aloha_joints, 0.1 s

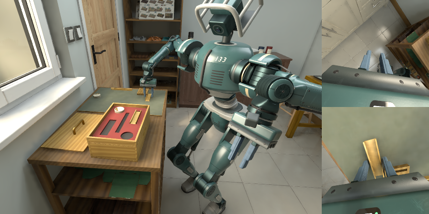R joints 77 118 -106 131 -105 66 -35, 191 -458 29, 0 -1 -100, 78 -63 0, 42. L joints 108 90 -93 127 -93 86 -143, 384 380 217, 34 1 -94, 1 -100 -1, 26. Torso joints 327. Base. Camera 761 559 578, -49 -73 -49, -84 55 1
[1.891, 1.578, -1.631, 2.208, -1.631, 1.504, -2.503, 0.23, 1.351, 2.056, -1.851, 2.294, -1.827, 1.154, -0.614, 0.38, 0.327, 0.000, 0.000, 0.000]

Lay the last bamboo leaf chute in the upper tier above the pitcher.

[1.891, 1.578, -1.631, 2.208, -1.631, 1.504, -2.503, 0.23, 1.352, 2.057, -1.848, 2.295, -1.825, 1.157, -0.616, 0.20, 0.327, 0.000, 0.000, 0.000]
